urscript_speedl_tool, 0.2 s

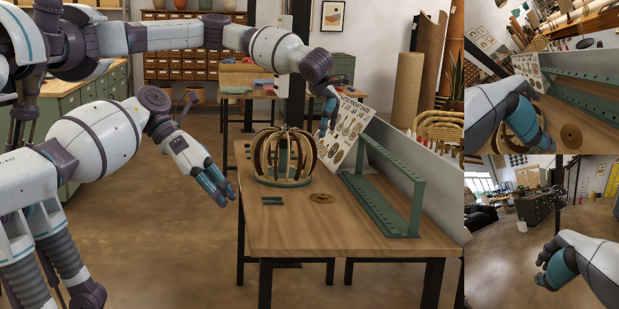R -12 374 951, 57 81 13, 23 0 -97, 15, tips 21 40 154, 33 75 155, 9 75 155. L 330 364 1541, -1 100 0, -47 0 -89, 66, tips 22 0 154, 21 -119 156, 8 -55 93. Base. Camera 1437, 1 29 96, 100 -2 0

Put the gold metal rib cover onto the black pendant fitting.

speedl(in_tool([0.000, 0.000, 0.000, 0.00, 0.00, 0.00]), a=5) # right
rq_move(224) # right
set_thumb([0.000, 0.000, 0.000]) # right
set_index([0.000, 0.000, 0.000]) # right
set_middle([0.000, 0.000, 0.000]) # right
speedl(in_tool([0.005, 0.001, 0.184, 0.00, 0.00, 0.00]), a=5) # left
rq_move(136) # left
set_thumb([0.001, -0.031, 0.001]) # left
set_index([0.000, 0.027, 0.002]) # left
set_middle([0.000, 0.000, 0.000]) # left
set_base([0.000, 0.000, 0.00])
